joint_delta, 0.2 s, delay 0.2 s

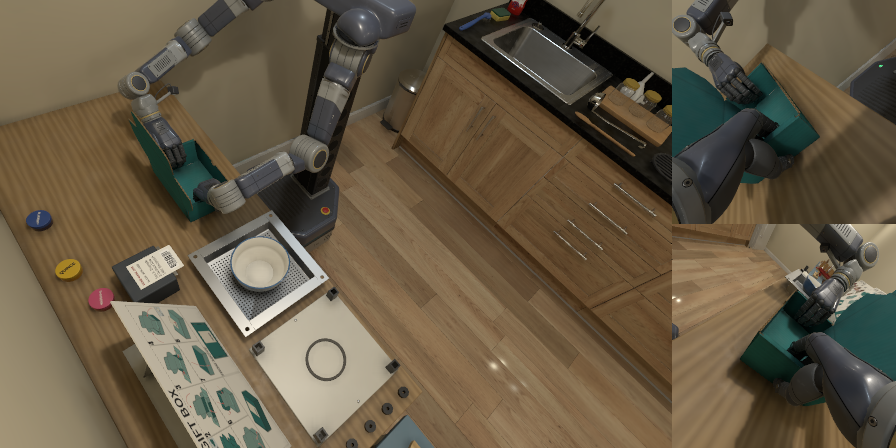R joints 14 53 -56 50 85 -74 -78, 543 -3 808, -1 14 -99, -8 99 14, 19, tips 16 34 123, 21 69 125, 4 68 125, -12 66 121, -28 66 109. L joints 24 46 -22 50 55 -101 -98, 533 214 803, -1 -5 -100, 10 99 -5, 6, tips 14 -35 124, 21 -57 125, 4 -55 125, -13 -56 121, -28 -53 109. Torso joints 570. Base. Camera 866 848 1814, -49 -30 -82, -74 64 21

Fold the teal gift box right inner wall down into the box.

R514456585426612465342481t502527487i499480494m500490497r500495499l500498500 L500499500502500499501494t501495499i500504499m500503499l500500499 B500500500
